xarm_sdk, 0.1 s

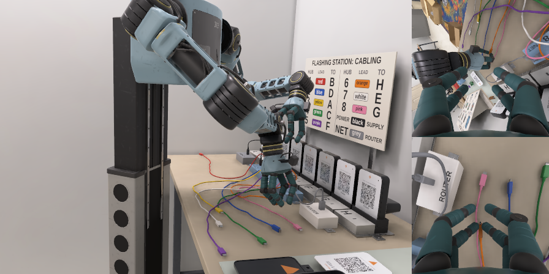R 350 34 54, 25 -14 -96, -57 -82 -3, 14, tips 19 -15 131, 19 15 131, -19 10 129, -19 -10 129. L 333 169 229, -1 -71 -71, 28 68 -68, 43, tips 18 30 131, 19 -30 131, -19 -30 131, -19 30 131. Base. Camera 538 -928 407, -40 90 -18, 91 41 3
right.set_servo_cartesian([350.4, 34.4, 53.7, -178.2, -16.8, -35.1])
right.set_gripper_position(105)
right.move_thumb(18.6, -15.1, 131.0)
right.move_index(18.6, 14.9, 131.0)
right.move_middle(-18.6, 9.6, 128.8)
right.move_ring(-18.6, -9.9, 128.7)
left.set_servo_cartesian([333.4, 168.7, 229.1, -136.0, 11.2, 168.1])
left.set_gripper_position(331)
left.move_thumb(18.2, 29.9, 130.7)
left.move_index(18.6, -29.8, 131.0)
left.move_middle(-18.6, -30.1, 130.6)
left.move_ring(-18.6, 29.7, 130.9)
base.move(0.0, 0.0, 0.0)

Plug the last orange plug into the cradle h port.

right.set_servo_cartesian([347.8, 17.9, 80.5, -175.8, -10.0, -44.7])
right.set_gripper_position(111)
right.move_thumb(18.5, -15.5, 131.2)
right.move_index(18.6, 15.4, 130.9)
right.move_middle(-18.6, -0.6, 123.6)
right.move_ring(-18.6, 0.2, 123.6)
left.set_servo_cartesian([334.4, 153.6, 218.0, -138.6, 19.5, 159.0])
left.set_gripper_position(333)
left.move_thumb(18.2, 30.1, 130.7)
left.move_index(18.6, -30.4, 131.1)
left.move_middle(-18.6, -30.5, 130.6)
left.move_ring(-18.6, 30.0, 131.0)
base.move(-0.3, 0.0, 0.0)
